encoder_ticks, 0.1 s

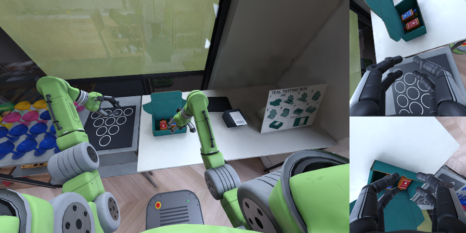R joints -9 -27 83 67 75 -143 -45, 471 -56 917, 14 33 -94, -50 84 22, 36, tips 19 -25 146, 18 26 147, -18 26 146, -18 -27 147. L joints 25 9 86 18 92 -141 23, 581 271 996, 23 -53 -81, -89 23 -40, 22, tips 19 19 147, 18 -19 147, -18 -19 147, -18 19 146. Torso joints 645. Base. Head -7 52. Camera 108 -8 1485, 61 -7 -79, -12 -99 0
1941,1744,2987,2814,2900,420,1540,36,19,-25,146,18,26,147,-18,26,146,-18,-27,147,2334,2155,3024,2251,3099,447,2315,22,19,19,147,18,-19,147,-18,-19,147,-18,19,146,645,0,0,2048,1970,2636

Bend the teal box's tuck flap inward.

2042,1815,2955,2789,2978,409,1389,25,19,-19,145,18,17,145,-18,18,144,-18,-18,145,2297,2179,3027,2234,3102,484,2405,22,19,18,147,18,-19,146,-18,-18,147,-18,19,146,640,0,0,2048,1972,2636
